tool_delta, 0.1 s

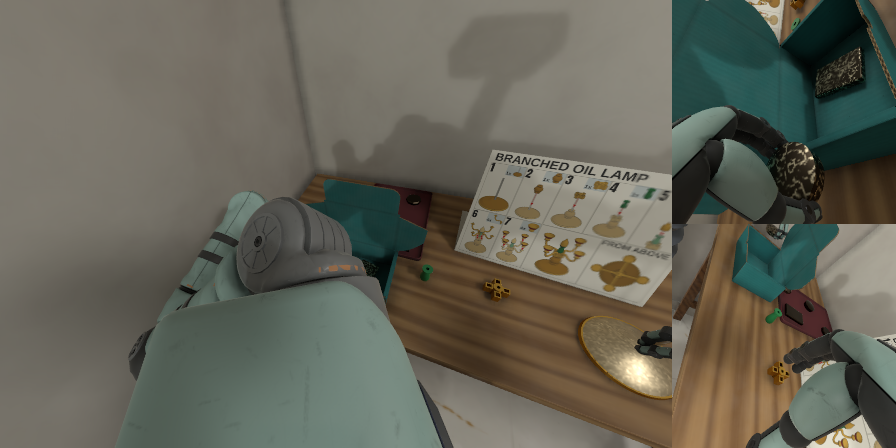R 426 382 44, 1 100 2, -57 -1 82, 81, tips 13 -10 103, 18 89 104, 3 90 105. L -124 494 403, 0 98 20, -98 3 -18, 47, tips 13 -9 104, 18 -68 105, 3 -68 105. Base. Head 78 46. Camera 603, -7 73 68, 100 9 0

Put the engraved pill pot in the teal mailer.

R500500500500500500500t500500500i500500500m500500500 L527456498499513512486t501479497i499513498m500509498 B500500500
